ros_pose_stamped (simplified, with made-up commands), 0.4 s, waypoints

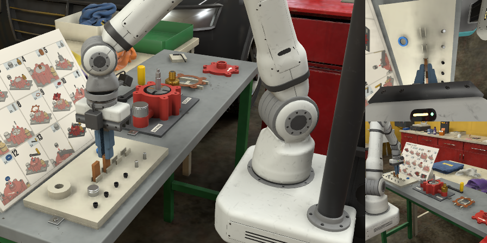R 408 250 49, 0 0 -100, -100 1 0, 8. Camera -94 989 558, 35 -83 -44, -92 -40 1
pose: {position: {x: 0.4081, y: 0.2501, z: 0.0493}, orientation: {x: -0.705, y: 0.709, z: 0.002, w: 0.000}}
gripper: {position: 0.0077}

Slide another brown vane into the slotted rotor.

pose: {position: {x: 0.4083, y: 0.2477, z: 0.0641}, orientation: {x: -0.708, y: 0.706, z: 0.002, w: 0.000}}
gripper: {position: 0.0000}
